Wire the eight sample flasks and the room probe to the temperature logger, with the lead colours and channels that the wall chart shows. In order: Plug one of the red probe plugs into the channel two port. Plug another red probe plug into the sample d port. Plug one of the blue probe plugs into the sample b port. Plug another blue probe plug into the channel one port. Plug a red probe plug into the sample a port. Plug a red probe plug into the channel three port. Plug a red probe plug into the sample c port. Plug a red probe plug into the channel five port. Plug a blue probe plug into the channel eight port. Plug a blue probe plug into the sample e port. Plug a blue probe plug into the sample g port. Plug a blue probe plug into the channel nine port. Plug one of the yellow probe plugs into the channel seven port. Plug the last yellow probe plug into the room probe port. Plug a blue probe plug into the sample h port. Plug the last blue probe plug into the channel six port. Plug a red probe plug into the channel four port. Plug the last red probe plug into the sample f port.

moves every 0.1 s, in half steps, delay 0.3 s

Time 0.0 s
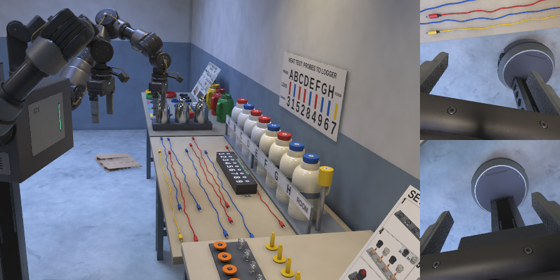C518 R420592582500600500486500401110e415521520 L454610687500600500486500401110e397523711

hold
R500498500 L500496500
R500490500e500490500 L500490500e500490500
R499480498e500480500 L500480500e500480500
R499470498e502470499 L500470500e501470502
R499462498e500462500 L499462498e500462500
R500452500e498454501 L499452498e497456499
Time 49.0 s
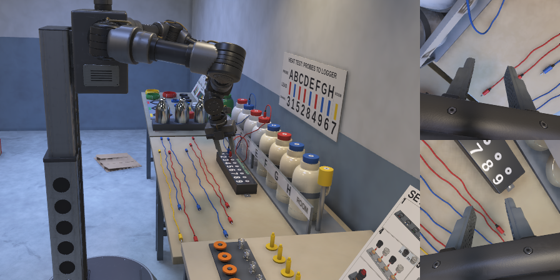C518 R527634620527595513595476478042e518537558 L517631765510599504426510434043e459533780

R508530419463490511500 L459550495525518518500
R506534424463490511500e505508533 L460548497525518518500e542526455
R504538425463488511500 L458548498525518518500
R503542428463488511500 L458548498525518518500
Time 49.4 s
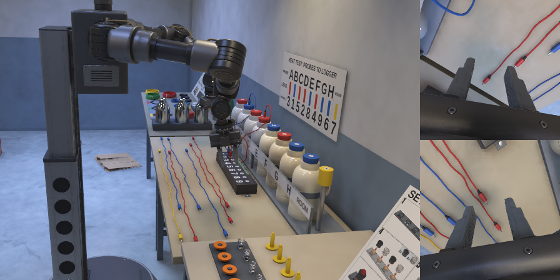C518 R529640602519598489598480492042e518537560 L508642764497598521416509446043e467539773

R501546428463488509500 L455550497527518517500
R500548431463490509500 L457546500527518517500
R499552434463490509500 L455546501526520515500
R498556438464488508500 L456544503526520515500
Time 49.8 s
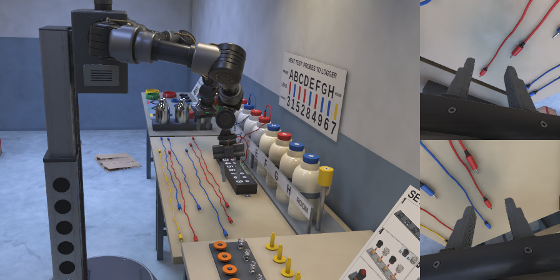C518 R530649586513593465599488505042e519542568 L499653764489591539409506460043e474546763

R495556441466488507500 L458542502527518513500
R496548452472490505500 L466532501522516511500
R497534467479492502500 L475522502516512508500
R497520482487496501500 L486512502509506505500
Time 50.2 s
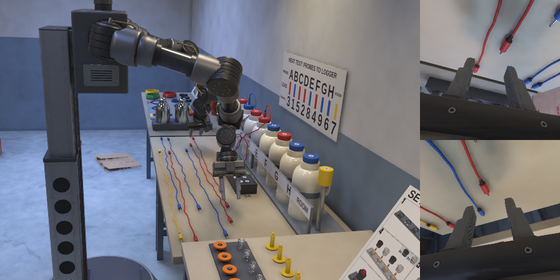C518 R529660573511581443599497515042e517555578 L490662764486581557404502474043e478558752

hold
hold
L500500500
hold
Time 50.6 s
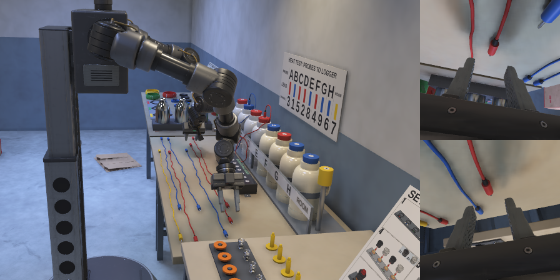C518 R529666568512575435598500518042e515562582 L486665764487576564402500479043e478563747

R502504499500498500475 L500502500500500500474
R502508499e499502507 L500508500500498500500
R502514499500498500500e497506510 L500516500
R503520501 L502520499500498500500
R501524502500498500500 L500522500500498500493
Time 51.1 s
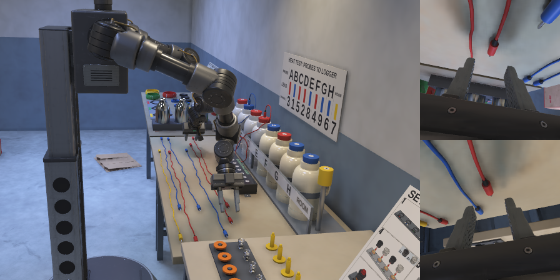C518 R529666568512575435598500519042e514563583 L486666764486576564402500479043e478563747

R500524500502498499476 L499524498
R500520500e491522495 L500520500
R499514498500500500500e492520490 L500514500
Re494514492 L500508500
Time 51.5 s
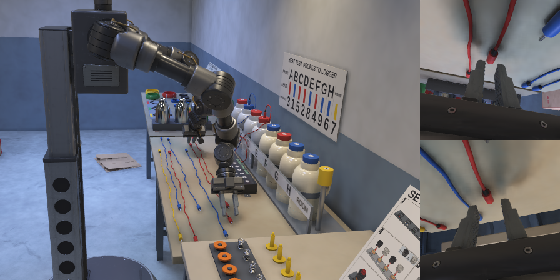C518 R529670568513575436598500520017e513566585 L487670764485576564403500478016e478567745

R500502500
hold
hold
R498500501500500500485 L499500498500500500485
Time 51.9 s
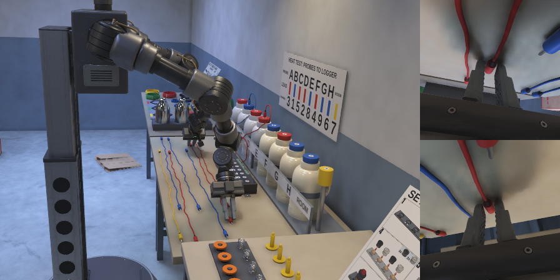C518 R529673568513576436598500520015e512569583 L487673764485576564403500478016e477569744

hold
R500500500
hold
hold
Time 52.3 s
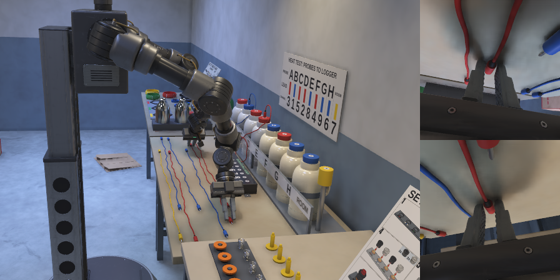C518 R529673568513576436598500520012e512569583 L487673764485576564403500478012e477569744

hold
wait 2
R502492504504502498500 L503486503498498496500
R502480510507504497500 L506470504493494492500
R506462519515506494500 L510446509486490486500e495434562
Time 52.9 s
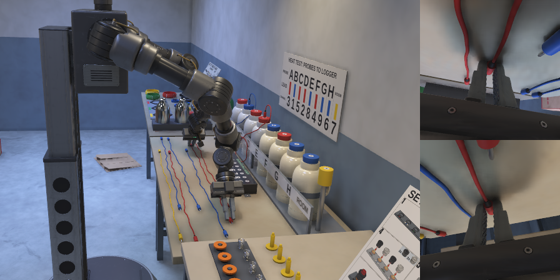C518 R529673568513576436598500520011e512569583 L487673764485576564403500478011e477569744

R509448527520510492500 L514428514480486482500e486412581
R509438533523512493500 L519414516476484478500
R510438535525514492500 L522412517475482476500
R512438540524514490500 L526410522475482476500
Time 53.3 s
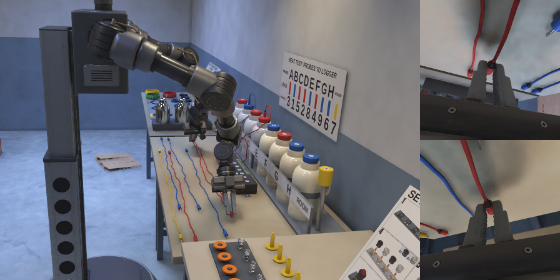C518 R531666572514581443599494515011e515561577 L489663766489582556405507471011e476556756

R512438545524514490500 L530412525476482478500
R513440549527516491500e509442468 L530412526476482478500
R512440549527516491500 L533414528475482476500
R511442554525516492500 L534418529475484476500e428444556
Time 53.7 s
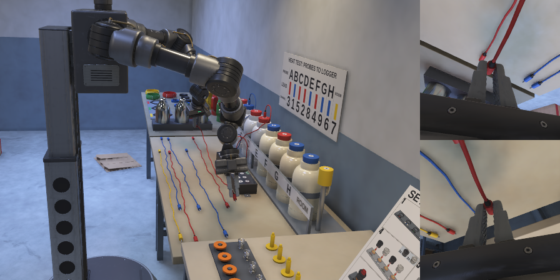C518 R533653580515589457599485504011e518549568 L494644770498592539411516457011e465539775

R513444557524516490500 L537420532475484476500
R514446561526518489500 L540420535474482478500
R515446567526518489500e503456497 L543422536474482478500
R515448574526518489500e506450508 L546426537475482476500
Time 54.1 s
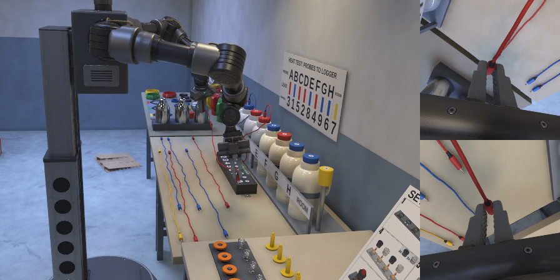C518 R536640592517594472597479489011e519538564 L502626776511597522421522443011e450527787

R515452578528518489500e504462509 L547428541477482475500
R515454585528520489500 L551430544475482476500
R517456588528520489500 L552432543475484476500
R516460593529520486500 L553440541476484478500
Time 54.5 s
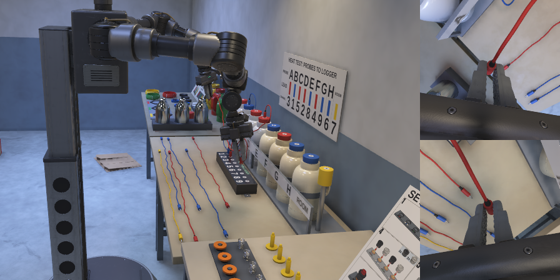C518 R539629607523597488592475471011e519530564 L511610784525597506433522429011e438522793

R516464597529520486500 L555446540478482477500
R516472602529520486500e503502540 L556452537478484477500
R515476604531520485500e503514540 L554456536478484479500
R513482605531520485500 L552464533479484480500
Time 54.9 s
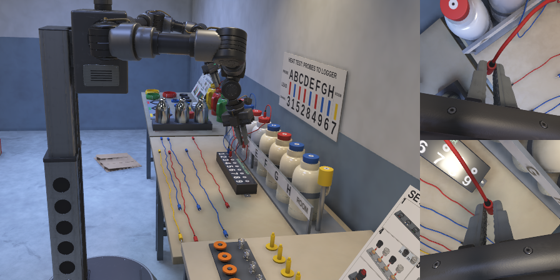C518 R543620627531595504584474452011e520528570 L523597793541591493446518418011e434521795

R511488606531520487500 L550472527482486482500
R511492610531520487500 L551476518482486482500
R509502607531520485500 L546488511484486483500
R507506607531518485500e494538559 L543492504484488483500
